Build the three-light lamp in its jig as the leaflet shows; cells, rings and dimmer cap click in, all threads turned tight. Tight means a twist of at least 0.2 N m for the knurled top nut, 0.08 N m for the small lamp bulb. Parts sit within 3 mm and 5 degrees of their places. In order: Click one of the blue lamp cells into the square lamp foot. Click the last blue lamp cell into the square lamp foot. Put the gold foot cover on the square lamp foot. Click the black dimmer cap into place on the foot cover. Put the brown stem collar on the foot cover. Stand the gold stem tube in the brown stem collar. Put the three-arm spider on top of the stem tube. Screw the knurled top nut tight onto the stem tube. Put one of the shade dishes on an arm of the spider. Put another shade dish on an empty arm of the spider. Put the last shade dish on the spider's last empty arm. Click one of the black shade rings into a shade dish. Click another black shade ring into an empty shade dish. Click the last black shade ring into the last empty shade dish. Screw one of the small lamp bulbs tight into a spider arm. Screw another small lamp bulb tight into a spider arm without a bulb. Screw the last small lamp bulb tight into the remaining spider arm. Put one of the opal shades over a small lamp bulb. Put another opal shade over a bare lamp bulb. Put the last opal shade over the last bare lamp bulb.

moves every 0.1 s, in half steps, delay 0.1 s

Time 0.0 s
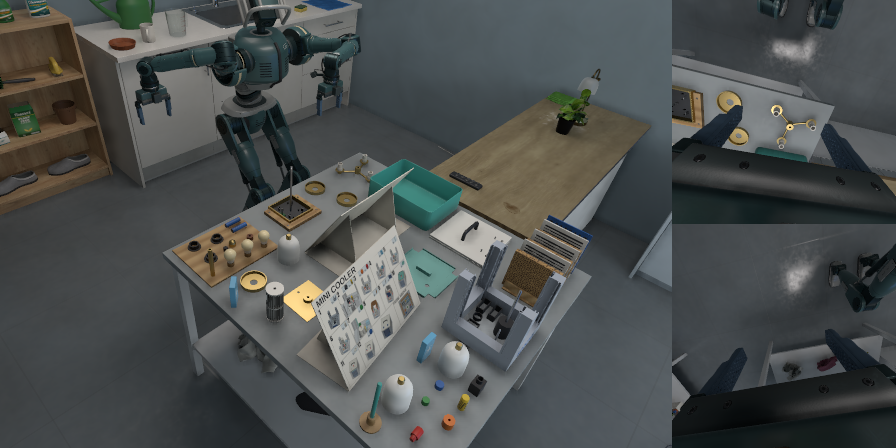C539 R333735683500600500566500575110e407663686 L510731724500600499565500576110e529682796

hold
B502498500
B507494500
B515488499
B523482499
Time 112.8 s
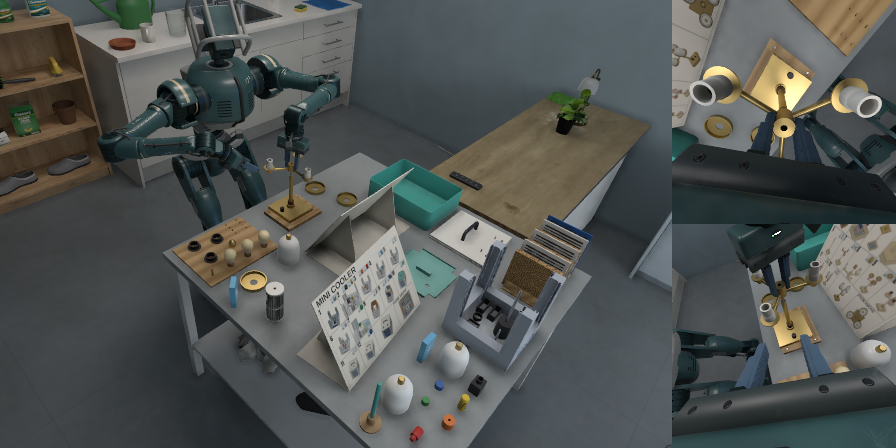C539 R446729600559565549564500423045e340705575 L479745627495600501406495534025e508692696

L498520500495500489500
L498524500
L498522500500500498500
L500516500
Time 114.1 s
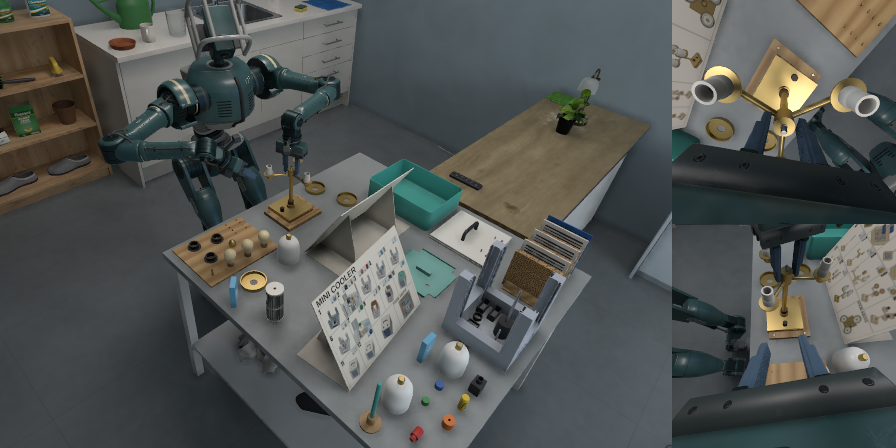C539 R444736596554571546577480440040e340706575 L479750627500600499406500534035e508693696

R487544474455446487500 L517448526492502503500
R489540477457444489500 L532450550483504506500
R488538478459444491500 L540462567473506511500
R489538477459442491500 L546474574466506514500
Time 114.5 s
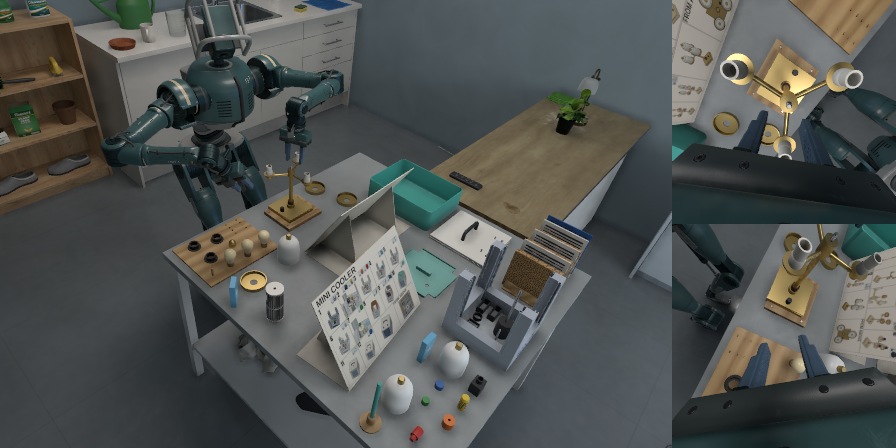C539 R440747589544582537589456493040e342708575 L482739633498600492406501535044e512689706

R489538477461440491500 L547480576464508518500
R488538478464440494500e515500496 L545480576461508520500e509532662
R488538478466438496500 L545478576459508519500
R489534477466436496500 L545476578459510519500
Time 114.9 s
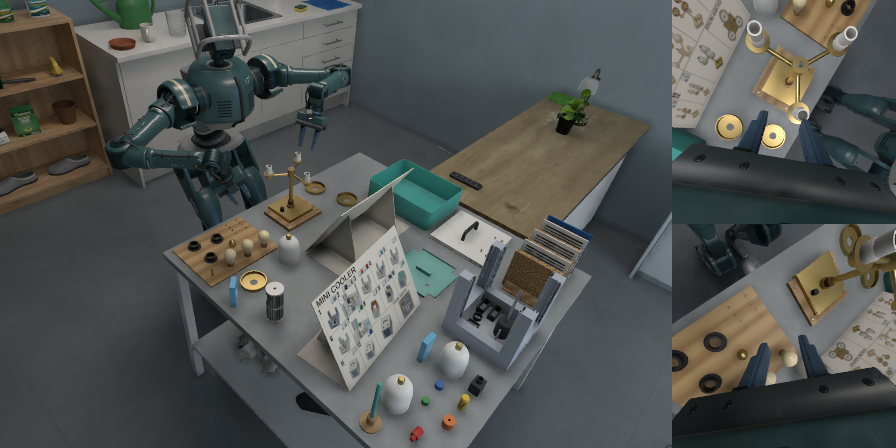C539 R438756584533590528578457545040e345709574 L492734650485593465409500540044e518696740

R489536477468436498500 L547476578461510522500
R489538477472436501500 L547474576463508522500
R489540477473434503500 L547476578465508520500
R487538476473434503500 L545476578468506518500
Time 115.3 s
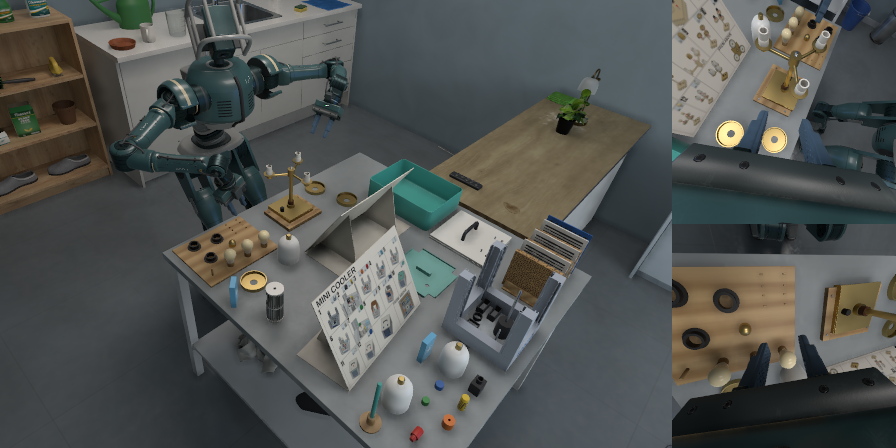C539 R436764579522596519544473585040e349711573 L502728667469575441411500547044e509702772

R487538476475432505500 L539480563476506513500
R487540474479432508500 L527486545485504508500
R485546470481432508500e516506498 L517492528491502505500
R485546472483434508500e516502498 L508496515
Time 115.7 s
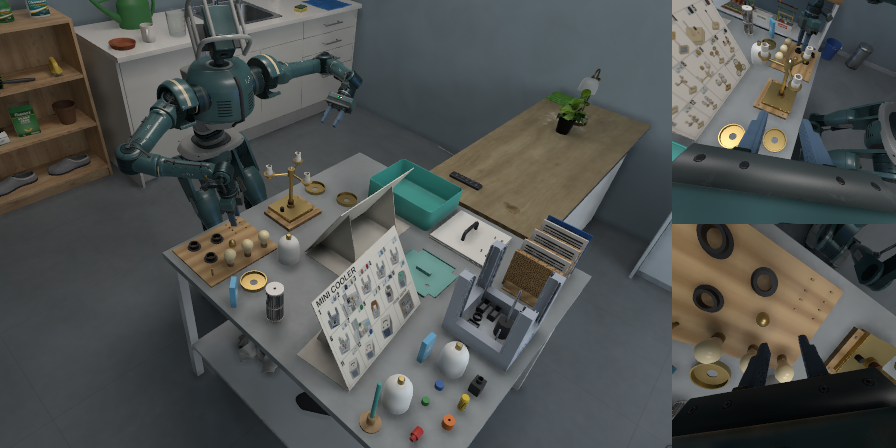C539 R433773574510599509496491600040e353713573 L510724682460559430413500550044e499702786

R489538475487446509500 L503500506500502502500
R492530481491462507500
R493522487495476505500
R495512493498488504500
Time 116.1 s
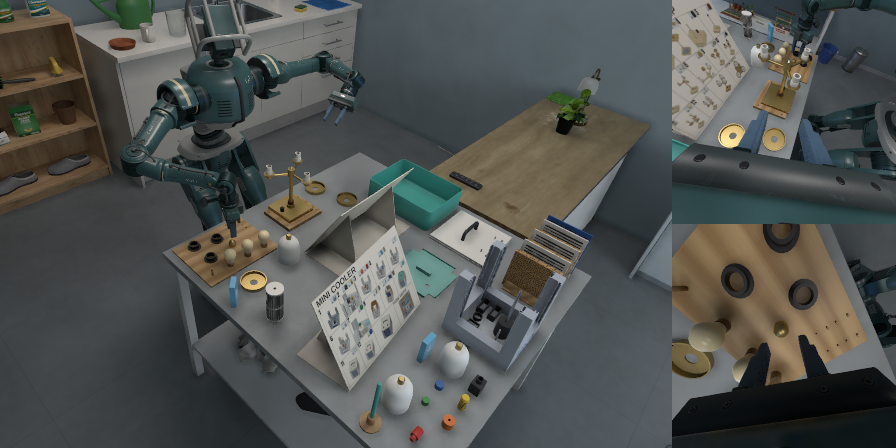C539 R430782568502600501457500590040e356714572 L512724684458557429414500551044e498701787

R498504498498494502500
R500502500
R500500500
hold
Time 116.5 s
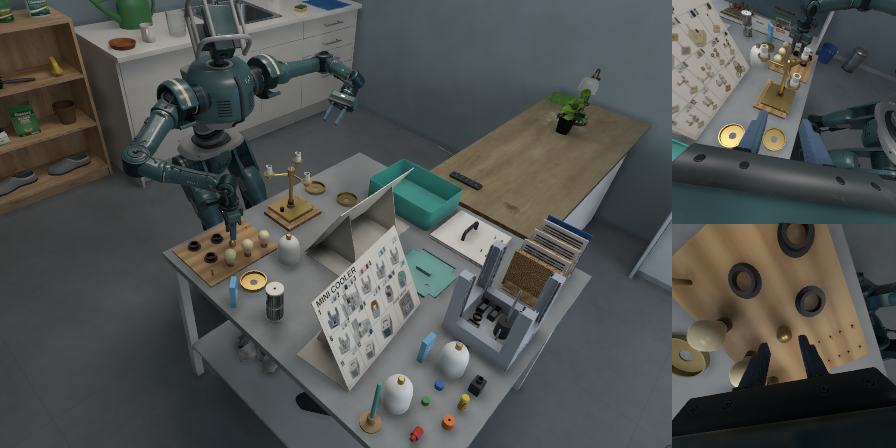C539 R429783567500600500451500587040e356715572 L512724684458557429414500551044e498701787

hold
R502512500
R504526502
R504538502
R502542500
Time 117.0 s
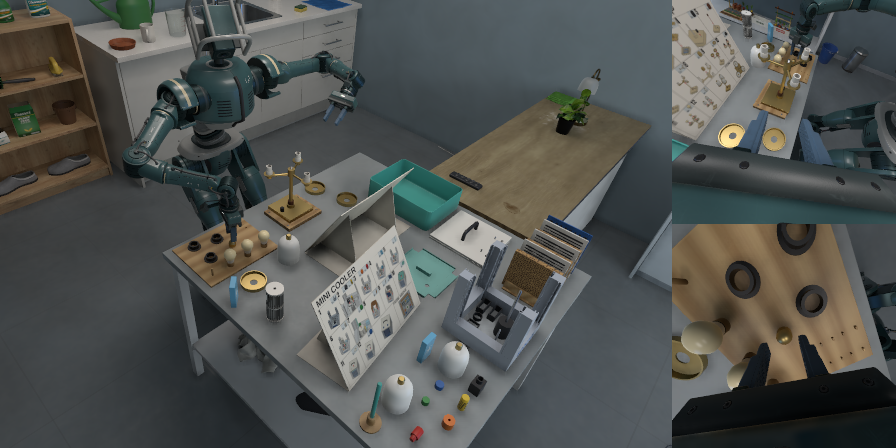C539 R430786567500600500451500587040e357716573 L512724684458557429414500551044e499701787

R500538500
R502528502
R500516502
R500508500
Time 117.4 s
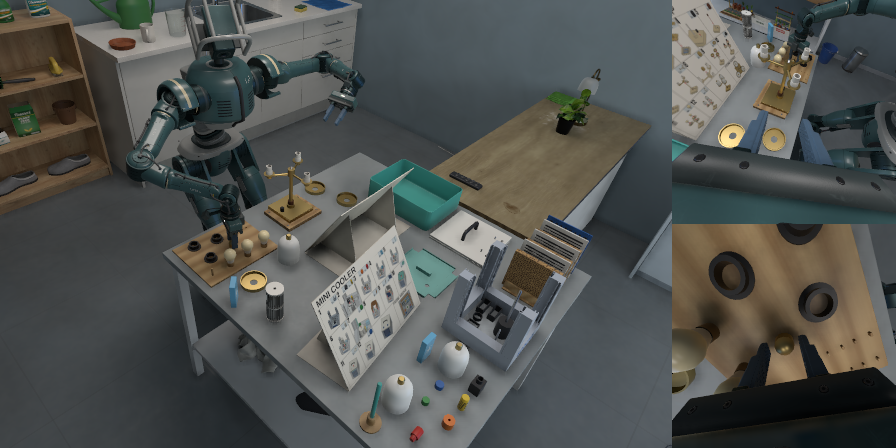C539 R430794567500600500451500587040e359719573 L512724684458557429414500551044e498701787

R500504498
hold
hold
hold
R500500500500502500460
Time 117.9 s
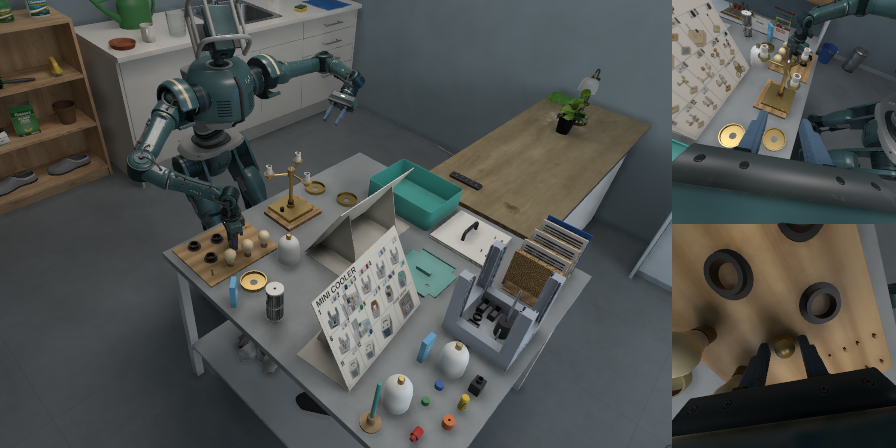C539 R430795567500600500451500587040e359720573 L512724684458557429414500551044e499701787

hold
hold
hold
hold
